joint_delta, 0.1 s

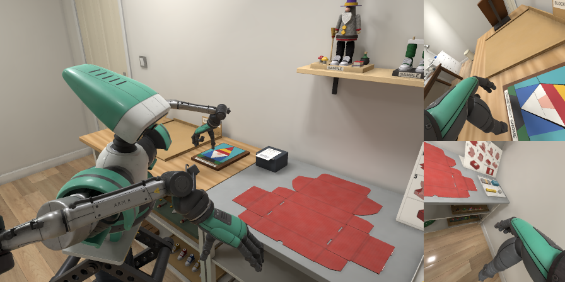R joints 47 117 -11 138 99 -61 44, 403 -290 226, 0 0 -100, 100 0 0, 96, tips 15 -12 123, 21 106 124, 4 106 125, -13 107 122, -28 104 102. L joints 62 112 -58 110 86 -115 154, 248 584 108, -1 1 -100, 91 -41 -1, 80, tips 15 0 125, 24 -94 126, 6 -95 125, -10 -40 66, -21 -39 59. Torso joints 174. Base. Camera 424 -804 725, -9 92 -39, 100 8 -3

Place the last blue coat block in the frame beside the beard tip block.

R499500502500500500501500 L443557570598540526488501t500500500i500500500m500500500r500500500l500500500 B500500500
